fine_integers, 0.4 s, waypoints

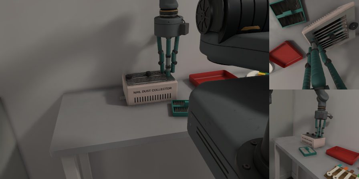R 591 93 98, 0 0 -100, -27 96 0, 30. Camera -187 321 417, 89 -11 -44, -15 -99 -5
59109,9274,9799,-4295,31103,-18,3015

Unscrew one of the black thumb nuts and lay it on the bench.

59090,9281,9806,-4293,31094,-154,1910
